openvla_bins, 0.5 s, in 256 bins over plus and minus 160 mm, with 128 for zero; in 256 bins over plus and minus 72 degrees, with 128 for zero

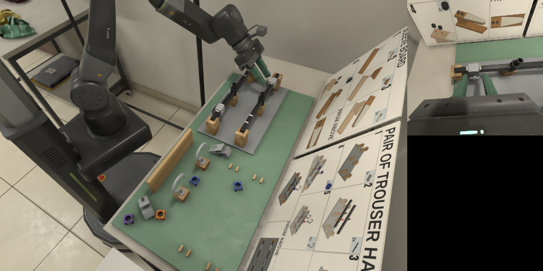R 210 -201 836, 61 71 36, -50 69 -52, 34. Base. Camera 630, -5 -62 -78

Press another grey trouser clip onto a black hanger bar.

80 178 71 145 98 148 92 128 128 128
